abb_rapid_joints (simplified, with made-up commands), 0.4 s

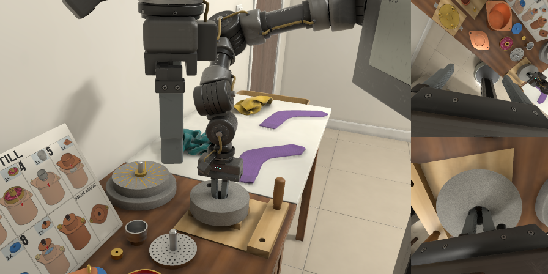R joints 76 22 -116 98 -60 -17 -83, 443 -172 56, 0 0 -100, 92 -38 0, 13. L joints 130 28 -127 90 -75 35 145, 561 294 463, 0 0 -100, 0 -100 0, 110. Torso joints 875. Base. Camera 557 681 626, -8 -91 -41, -100 7 2
T_ROB_R: MoveAbsJ [75.7,21.9,-116.0,98.2,-60.2,-17.2,-82.9], v10, fine, tool0;
T_ROB_R: g_MoveTo 13.4;
T_ROB_L: MoveAbsJ [130.0,28.2,-126.9,89.7,-74.9,34.6,144.7], v10, fine, tool0;
T_ROB_L: g_MoveTo 110.0;
Set_torso [874.5];
Set_base [0.0,0.0,0.0];

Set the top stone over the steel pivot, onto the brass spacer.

T_ROB_R: MoveAbsJ [75.2,21.8,-116.2,97.5,-59.8,-17.3,-83.5], v10, fine, tool0;
T_ROB_R: g_MoveTo 18.7;
T_ROB_L: MoveAbsJ [130.0,28.1,-127.0,89.5,-74.9,34.7,144.6], v10, fine, tool0;
Set_base [-0.2,0.0,0.0];
